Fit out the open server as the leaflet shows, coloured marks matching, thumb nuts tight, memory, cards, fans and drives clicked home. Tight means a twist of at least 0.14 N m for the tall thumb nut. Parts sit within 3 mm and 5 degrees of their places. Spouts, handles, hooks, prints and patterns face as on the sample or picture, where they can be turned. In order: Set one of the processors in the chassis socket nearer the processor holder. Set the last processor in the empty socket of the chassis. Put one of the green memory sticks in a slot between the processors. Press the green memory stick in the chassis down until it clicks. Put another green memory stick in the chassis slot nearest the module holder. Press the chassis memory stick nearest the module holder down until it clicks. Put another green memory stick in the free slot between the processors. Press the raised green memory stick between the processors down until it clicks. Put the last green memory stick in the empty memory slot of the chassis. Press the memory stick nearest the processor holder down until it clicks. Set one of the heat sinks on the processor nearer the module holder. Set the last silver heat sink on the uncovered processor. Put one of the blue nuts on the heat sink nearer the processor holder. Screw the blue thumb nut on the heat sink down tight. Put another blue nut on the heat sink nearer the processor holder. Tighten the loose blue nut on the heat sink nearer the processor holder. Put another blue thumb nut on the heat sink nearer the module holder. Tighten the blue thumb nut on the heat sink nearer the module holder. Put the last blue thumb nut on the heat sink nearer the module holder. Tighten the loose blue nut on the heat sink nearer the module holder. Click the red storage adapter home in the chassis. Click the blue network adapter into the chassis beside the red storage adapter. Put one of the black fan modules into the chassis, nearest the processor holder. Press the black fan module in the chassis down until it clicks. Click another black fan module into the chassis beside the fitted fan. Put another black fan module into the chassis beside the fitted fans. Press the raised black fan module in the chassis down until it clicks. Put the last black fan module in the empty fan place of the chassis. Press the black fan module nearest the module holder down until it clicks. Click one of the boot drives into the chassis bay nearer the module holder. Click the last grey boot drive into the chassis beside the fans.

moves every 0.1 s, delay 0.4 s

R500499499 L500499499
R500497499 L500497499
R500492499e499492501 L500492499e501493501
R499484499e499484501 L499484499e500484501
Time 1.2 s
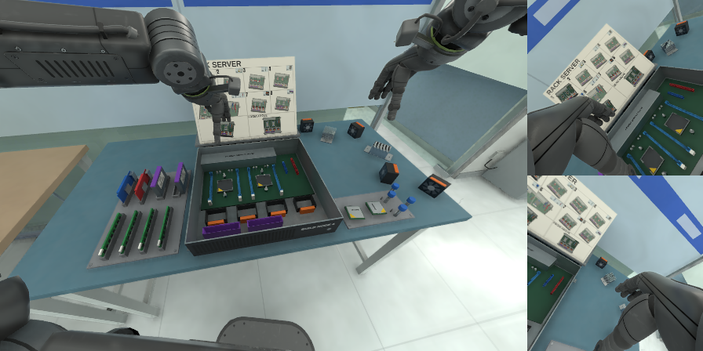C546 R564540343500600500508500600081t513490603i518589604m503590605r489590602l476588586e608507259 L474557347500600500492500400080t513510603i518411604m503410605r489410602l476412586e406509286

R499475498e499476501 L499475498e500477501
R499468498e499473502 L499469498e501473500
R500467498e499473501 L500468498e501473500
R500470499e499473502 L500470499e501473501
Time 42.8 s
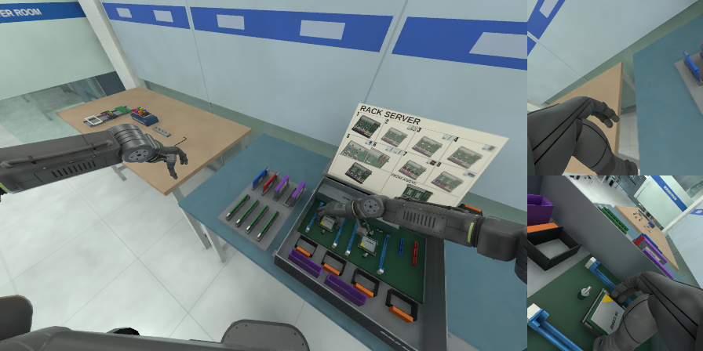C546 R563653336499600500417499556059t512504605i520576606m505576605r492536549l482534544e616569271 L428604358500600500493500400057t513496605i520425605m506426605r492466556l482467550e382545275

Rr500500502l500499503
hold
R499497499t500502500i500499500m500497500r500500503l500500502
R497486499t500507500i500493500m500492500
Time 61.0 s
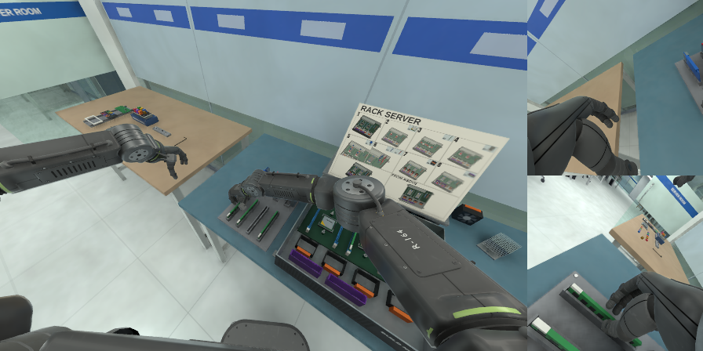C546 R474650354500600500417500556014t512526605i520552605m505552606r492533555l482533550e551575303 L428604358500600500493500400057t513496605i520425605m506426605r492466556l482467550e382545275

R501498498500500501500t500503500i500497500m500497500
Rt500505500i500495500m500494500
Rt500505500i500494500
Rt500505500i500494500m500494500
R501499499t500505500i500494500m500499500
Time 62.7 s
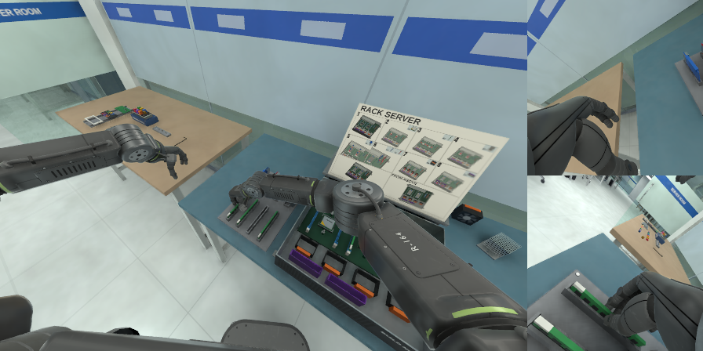C546 R474651354500600500417500556000t512533604i521545606m504545605r492534551l483533546e550578302 L428604358500600500493500400057t513496605i520425605m506426605r492466556l482467550e382545275

Rr500498501
Rr500498501
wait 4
R501487498
R502473498
R506455498
R512445497
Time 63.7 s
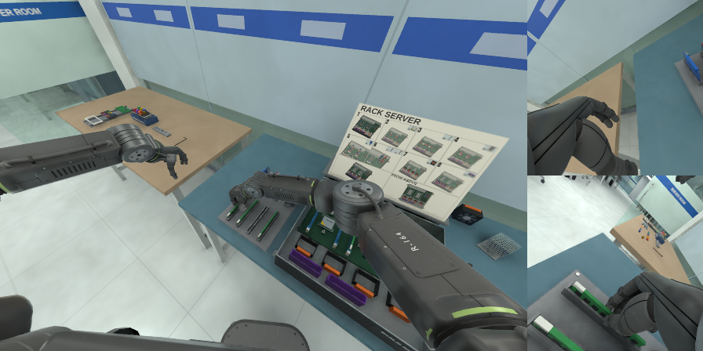C546 R474651354500600500417500556000t512533604i520545606m505545605r492529554l482533545e550578302 L428604358500600500493500400057t513496605i520425605m506426605r492466556l482467550e382545275

R523443495
R534447493e542467502
R547457492e548470498
R555467491
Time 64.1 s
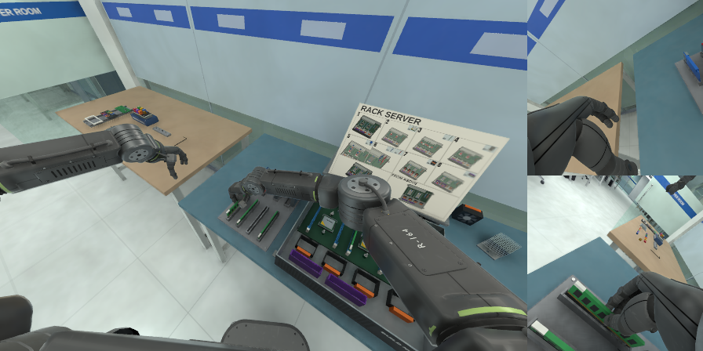C546 R475643354500600500417500556000t512533604i520545606m505545605r492529554l482533545e554574303 L428604358500600500493500400057t513496605i520425605m506426605r492466556l482467550e382545275

R561478490
R564486489
R566492489e554493477
R567496489e551495474
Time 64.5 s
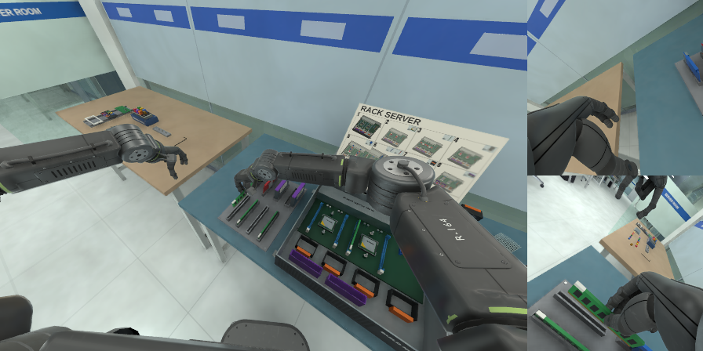C546 R484626352500600501417499556000t512533604i520545606m505545605r492529554l482533545e568562304 L428604358500600500493500400057t513496605i520425605m506426605r492466556l482467550e382545275

R567500489e547497472
R567503489e545499469
R566508489
R565512489
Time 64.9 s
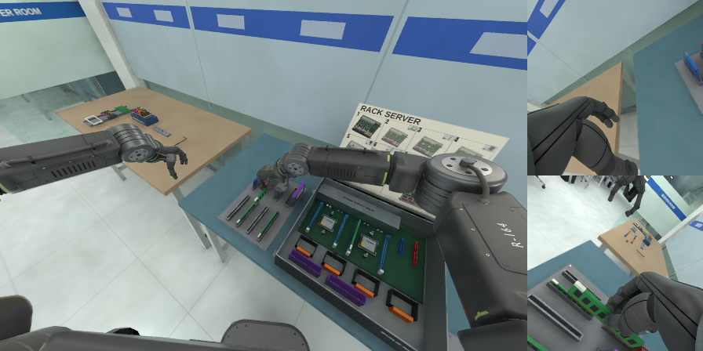C546 R505619349499600501418499557000t512533604i520545606m505545605r492529554l482533545e587558298 L428604358500600500493500400057t513496605i520425605m506426605r492466556l482467550e382545275

R562521489
R557529490
R546539492
R534545494e506517489
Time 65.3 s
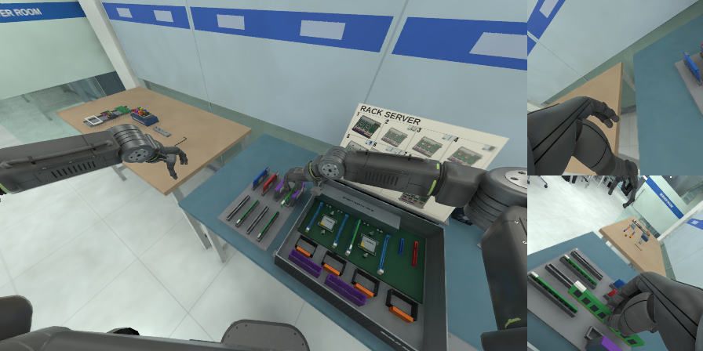C546 R527620346499600501417499556000t512533604i520545606m505545605r492529554l482533545e603557288 L428604358500600500493500400057t513496605i520425605m506426605r492466556l482467550e382545275

R521543496e499517497
R510536498
R503522498
R501510499
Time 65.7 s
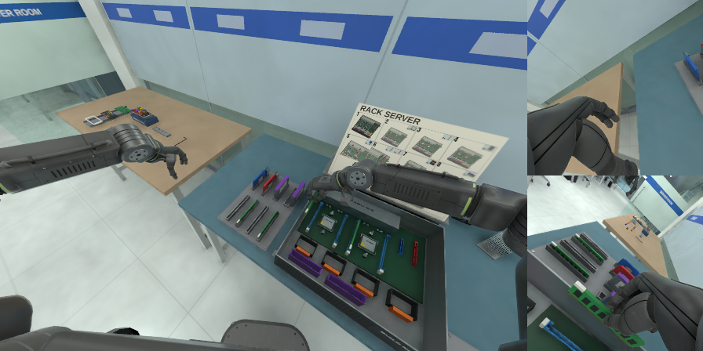C546 R547629343499600500417499556000t512533604i520545606m505545605r492529554l482533545e613562278 L428604358500600500493501400057t513496605i520425605m506426605r492466556l482467550e381545275

hold
hold
R500499499
hold
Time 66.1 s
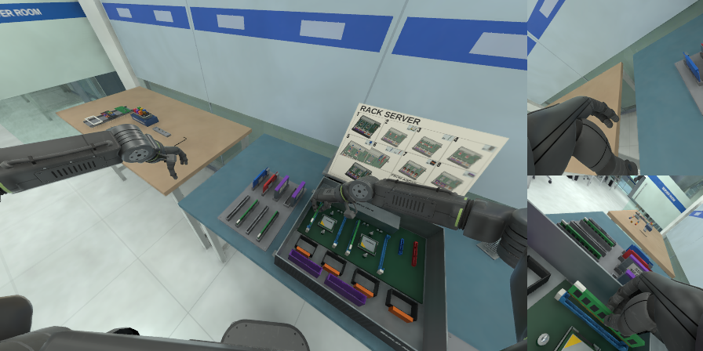C546 R552642343499600500417500556000t512533604i520545606m505545605r492529554l482533545e612567277 L428604358500600500493500400057t513496605i520425605m506426605r492466556l482467550e382545275

hold
R499499499
hold
R499499499
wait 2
R500501499503500501500
R500502499506500502500
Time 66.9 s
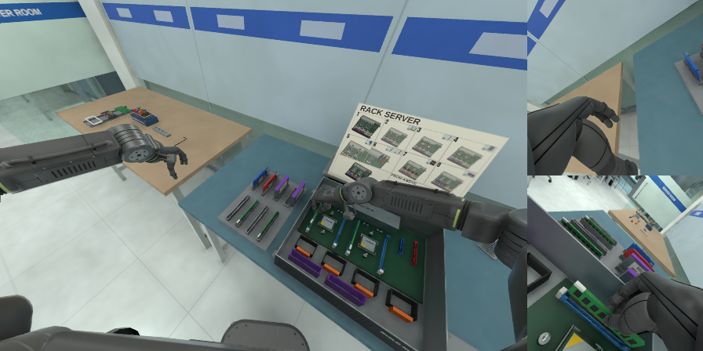C546 R552643343500600500417500556000t512533604i520545606m505545605r492529554l482533545e612567277 L428604358500600500493500400057t513496605i520425605m506426605r492466556l482467550e382545275

R500504499506501502500
R500505499
R500507498
R500508498
R500507499
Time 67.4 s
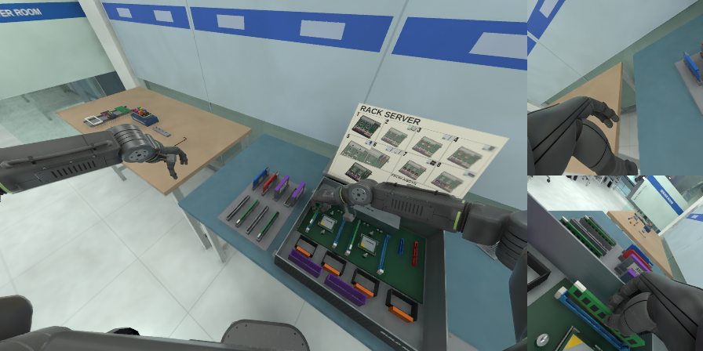C546 R552644343498600504417496556000t512533604i520545606m505545605r492529554l482533545e613568276 L428604358500600500493500400057t513496605i520425605m506426605r492466556l482467550e382545275

R500506499
R500505498
hold
hold
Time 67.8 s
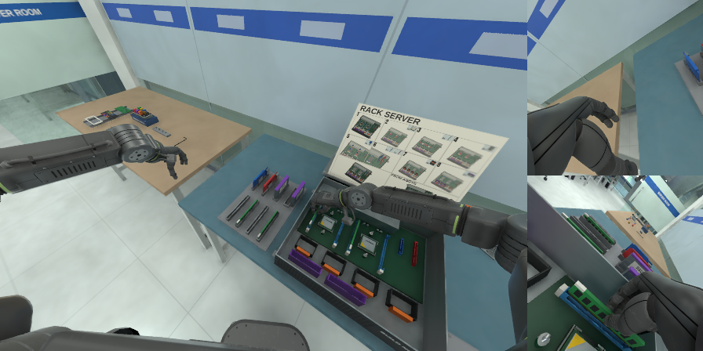C546 R552646343498600506418495557000t512533604i520545606m505545605r492529554l482533545e613569276 L428604358500600500493500400057t513496605i520425605m506426605r492466556l482467550e382545275

hold
hold
R500500499t502515494i498493497m499492496r500499502
R500498499t501505498i499498499m500497499r500500501
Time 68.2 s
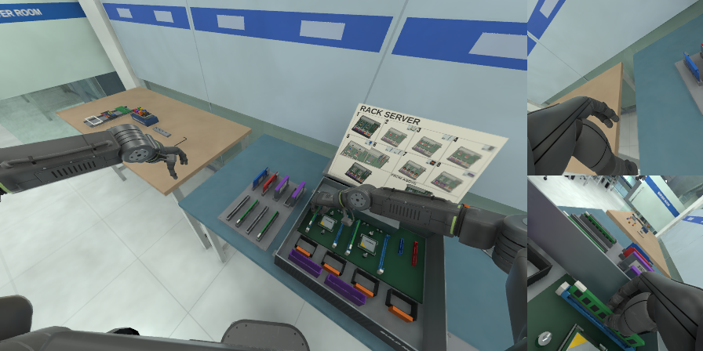C546 R552647343498600506418494557000t512533604i520545606m505545605r492529554l482533545e612570276 L428604358500600500493501400057t513496605i520425605m506426605r492466556l482467550e382545275

R500496499t500499500i500501500m500501500r500500499
R500493499t500499500i500501500r500501499
R501489498t500499500i500502500m500502500
R502487497499500499500t500498500i500502500m500502500
R505489496496500498500t500496500i500505500m500505500l500500501
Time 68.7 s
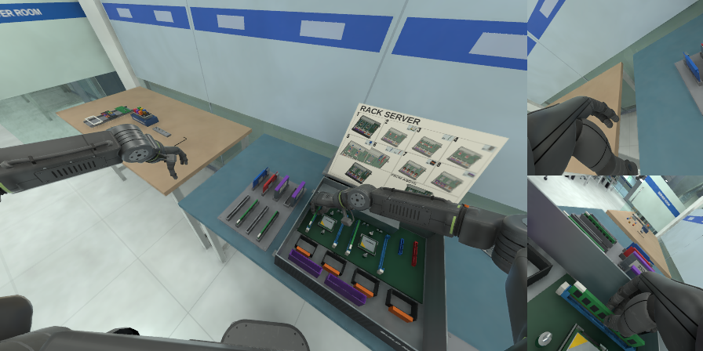C546 R552647343498600506418495557002t512532605i520546606m505546606r492529555l482533545e612570276 L428604358500600500493500400057t513496605i520425605m506426605r492466556l482467550e382545275

R507493495494500497500r500502501l500500503
R507497496495500498500t501498500r499503501l500500503
R504499497r499503501l500500503
hold
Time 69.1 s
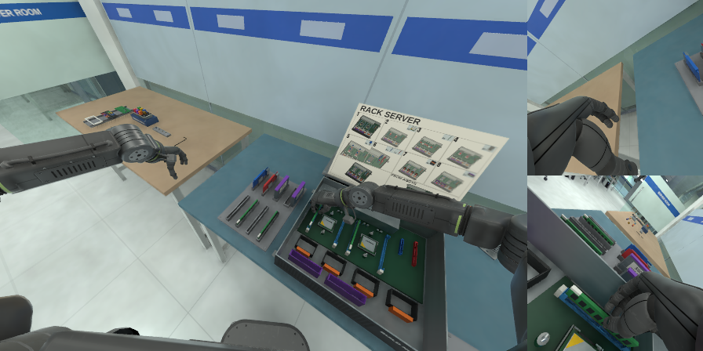C546 R552644343498600505418495557006t512530605i520548606m505548606r492529554l482533545e613569275 L428604358500600500493500400057t513496605i520425605m506426605r492466556l482467550e382545275

hold
Rr500501500l500500501
Ri500499500
R501501498500499500500
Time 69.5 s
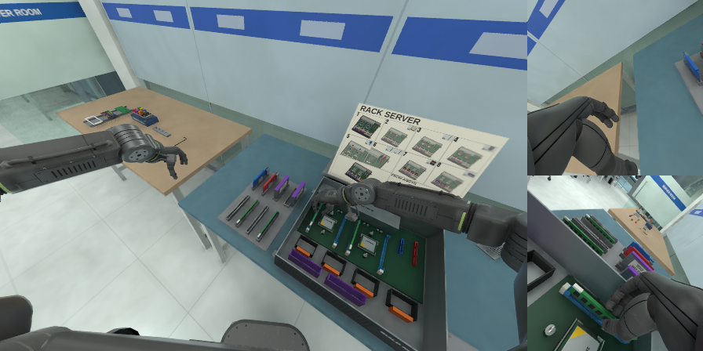C546 R554643342500600500418500557013t513527605i520552606m505552606r491533555l482533549e613567275 L428604358500600500493500400057t513496605i520425605m506426605r492466556l482467550e382545275

R501503497
R501504497499499500500
R500504498
R499505498
R499508499i500501500
R499509499m501500500
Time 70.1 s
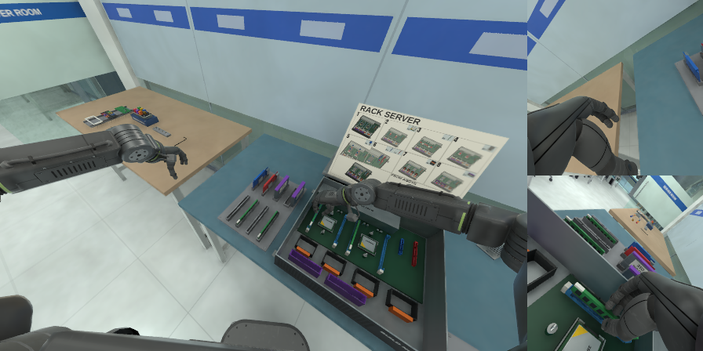C546 R555644341500600500417500556012t513527605i520551606m505552606r492533555l482533550e614568275 L428604358500600500493500400057t513496605i520425605m506426605r492466556l482467550e382545275

R500510499i500502500
R501512499
R501514499i501505501
R502513498m500504502
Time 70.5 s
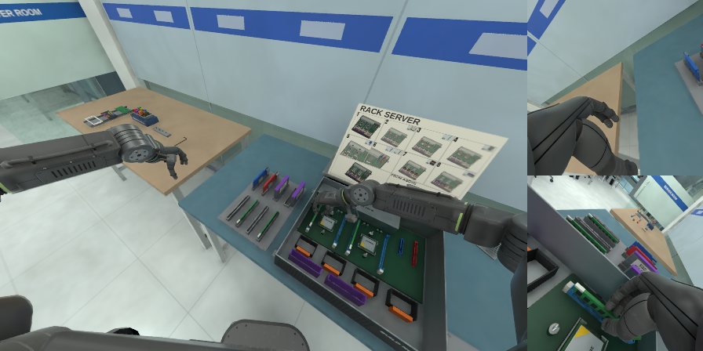C546 R554645341500600499417500556011t513527605i520549605m505551605r492533555l482533550e613568276 L428604358500600501493501400057t513496605i520425605m506426605r492466556l482467550e382545275

Ri501507502
Rm500504502
Ri501507503m500505503
Ri501508503m500505503
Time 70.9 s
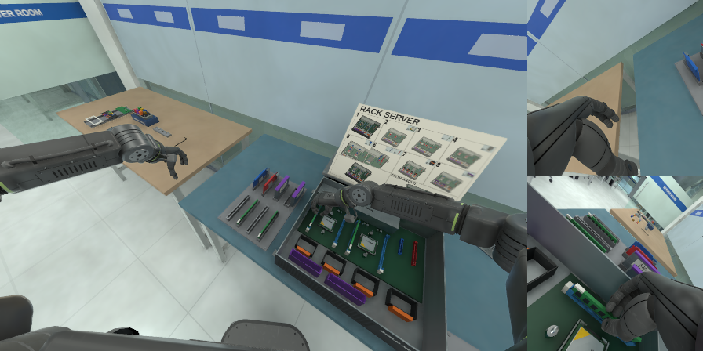C546 R554646342500600500417500556009t513527605i519548603m505548604r492533555l482533550e613570277 L428604359500600501493501400057t513496605i520425605m506426605r492466556l482467550e382545276

R502507498t500499500i501509503m500507503
R502496498i502510503e501494501
R500481498i502510503m500507503e504486500
R491462499i502508502m500506502e504478502
R479447500i500498500m500499500
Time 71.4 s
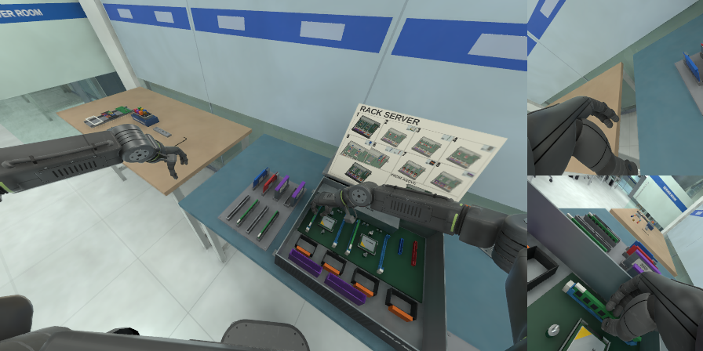C546 R554646342500600500417500556010t513527605i519549604m505550604r492533555l482533550e613570277 L428604359500600501493501400057t513496605i520425605m506426605r492466556l482467550e382545276

R463447501i499494499m500496499
R451456502
R440469504i499497499m500498499
R435480505m500499499e467493534
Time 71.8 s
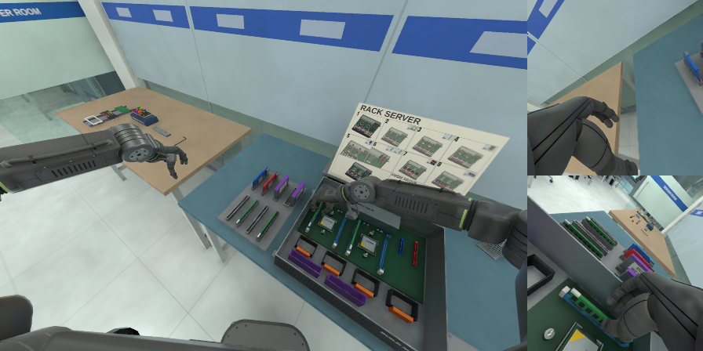C546 R552639341500600499417501556020t513526605i521559607m505557607r492533555l482533550e613566275 L428604358500600500493500400057t513496605i520425605m506426605r492466556l482467550e381545275

R432489505e461495536
R431495504501500501500e455498536
R431500504
R432503504
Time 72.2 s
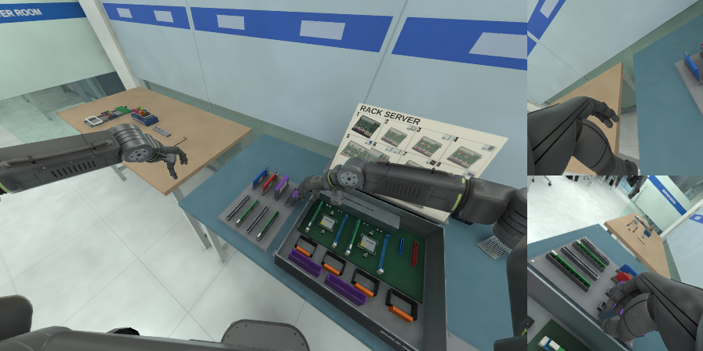C546 R536625343501600499417501556015t513526605i520553606m505553606r492533555l482533550e609559282 L428604358500600500493501400057t513496605i520425605m506426605r492466556l482467550e382545275

R433511504
R436519504
R444530503e445523517
R454539502e452525510
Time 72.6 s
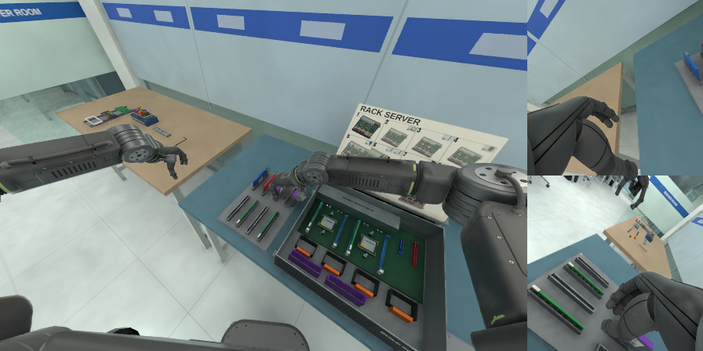C546 R512624345501600499417501556014t513526605i520553606m505553605r492533555l482533550e595559294 L428604358500600500493500400057t513496605i520425605m506426605r492466556l482467550e382545275

R470541501
R484536500
R495524499
hold
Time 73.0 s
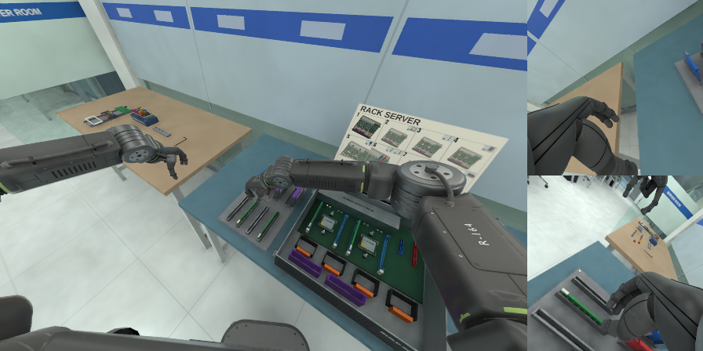C546 R491631346500600499417501556014t513526605i520553606m505553605r492533555l482533550e577564302 L428604358500600500493500400057t513496605i520425605m506426605r492466556l482467550e382545275

hold
hold
R501500499
R501501499
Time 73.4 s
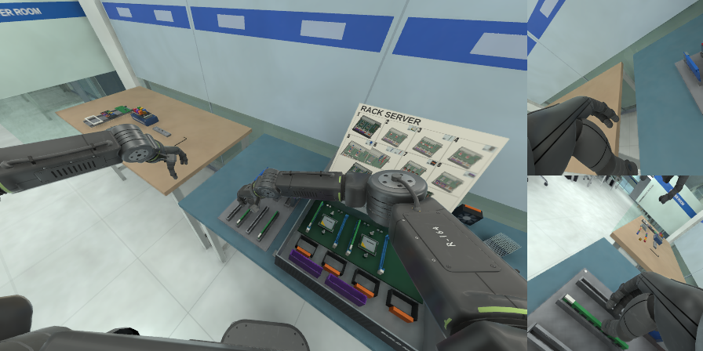C546 R484642346500600499417501556014t513526605i520553606m505553605r492533555l482533550e567571303 L428604358500600500493500400057t513496605i520425605m506426605r492466556l482467550e382545275

R502509500
R503518500
R503524500501501500500
R502522499
R501515499
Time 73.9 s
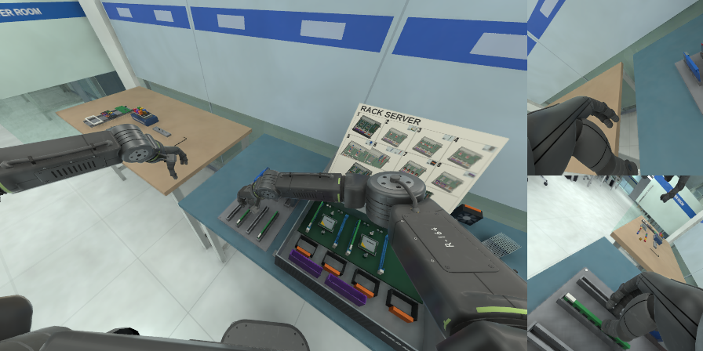C546 R484642347500600500417500556014t513526605i520553606m505553605r492533555l482533550e567572303 L428604358500600500493500400057t513496605i520425605m506426605r492466556l482467550e382545275

hold
hold
hold
hold
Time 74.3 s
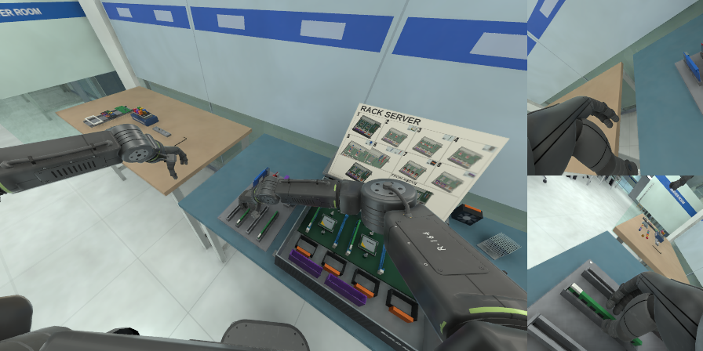C546 R485650347500600500418500557014t513526605i520553606m505553605r492533555l482533550e565576301 L428604358500600500493500400057t513496605i520425605m506426605r492466556l482467550e382545275

hold
hold
R502499498
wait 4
Rt500505500i500494500m500495500
